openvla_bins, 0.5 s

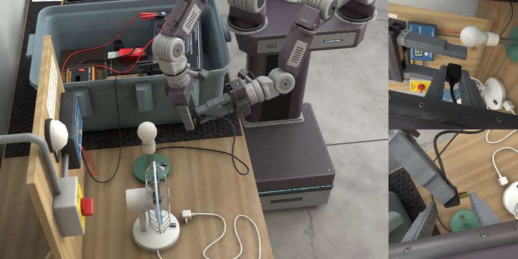R -10 -35 1647, 23 69 69, -13 72 -68, 60. L 20 -43 1643, -92 39 -9, 23 69 69, 25. Camera 2036, -2 -69 -72

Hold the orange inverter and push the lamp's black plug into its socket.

103 108 122 129 136 135 46 127 126 128 132 127 129 0
